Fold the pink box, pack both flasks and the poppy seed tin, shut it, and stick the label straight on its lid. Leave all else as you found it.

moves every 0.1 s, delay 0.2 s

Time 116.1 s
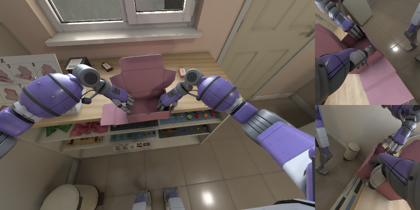C554 R511628331494600498403494474021t516534623i520570625m504569624r488567622e580580284 L450619331474596509404476483000t565405579i523420605m505417611r487422606e397566266 E494554

R501500503499500503500t502529487i500478493m501489496r501493498
R501500503499500503500
R501500503499500503500
R501500502499500504500t502526488i499480493m500491497r500495498
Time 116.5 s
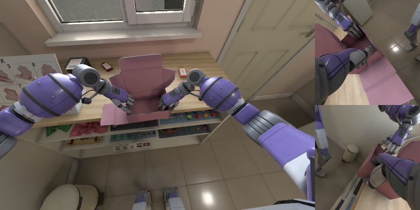C554 R512628331490599497404490475013t516538622i521567625m505566623r488564621e581580283 L450619331474596509404476483000t565405579i523420605m505415611r487422606e397566266 E494554

R501499502499500504500
R499499502499500503500t502523490m500494499r500499500 Li501497501
Ri499484494m500494498
Ri499483494m500493498 Lm499497503
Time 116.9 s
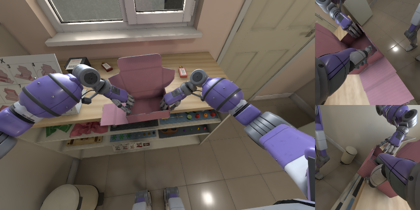C554 R513627331486599497404485475004t515543621i521562624m504561622r488560620e582580282 L450619331474596509404476483000t565405579i523420605m505415611r487422606e397566266 E494554

Rt503523489i499482493m500492497r500498500
Rt503524489i499481493
R498501502t503522490i499483493 L495516499
R498502502t502519492i499485495m500494498r500498499 L495507499i501498502
R498503502t502516493i499486495 L496495499i501499502
